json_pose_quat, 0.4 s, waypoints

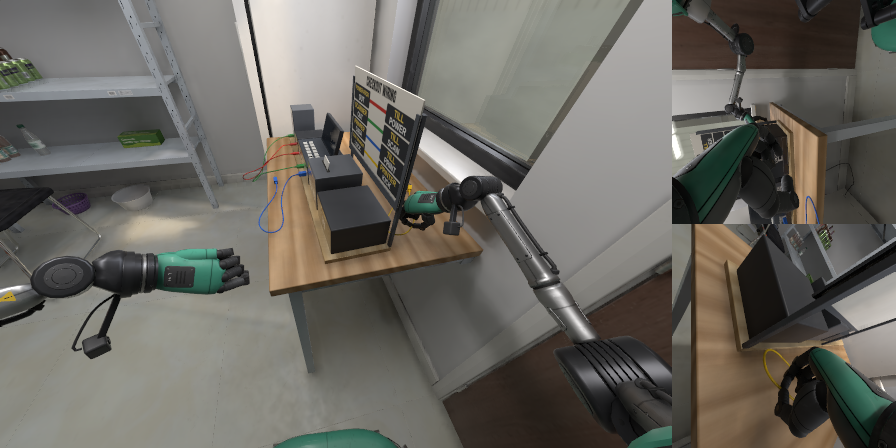R 597 -280 842, 22 -15 -96, 62 78 2, 0, tips 18 40 107, 19 53 108, 7 45 64, -10 42 57, -22 41 52. L 448 172 895, 72 -22 -65, 29 96 0, 17, tips 17 -24 106, 17 -70 108, 7 -43 74, -10 -40 66, -21 -39 59. Base. Head -6 34. Camera 151 -9 1283, 73 -8 -68, -10 -100 1
{"right": {"position": [0.597, -0.280, 0.842], "rotation": [0.128, 0.327, 0.936, -0.036], "gripper": 0.000, "thumb": [0.018, 0.040, 0.107], "index": [0.019, 0.053, 0.108], "middle": [0.007, 0.045, 0.064], "ring": [-0.010, 0.042, 0.057], "little": [-0.022, 0.041, 0.052]}, "left": {"position": [0.448, 0.172, 0.895], "rotation": [0.412, 0.135, 0.899, -0.062], "gripper": 0.017, "thumb": [0.017, -0.024, 0.106], "index": [0.017, -0.070, 0.108], "middle": [0.007, -0.043, 0.074], "ring": [-0.010, -0.040, 0.066], "little": [-0.021, -0.039, 0.059]}, "base": [0.000, 0.000, 0.000], "head": [-0.100, 0.602]}

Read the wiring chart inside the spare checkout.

{"right": {"position": [0.616, -0.289, 0.924], "rotation": [0.252, 0.418, 0.864, 0.121], "thumb": [0.019, 0.046, 0.104], "index": [0.020, 0.047, 0.105], "ring": [-0.010, 0.043, 0.056], "little": [-0.021, 0.041, 0.052]}, "left": {"position": [0.447, 0.172, 0.895]}, "head": [-0.101, 0.602]}
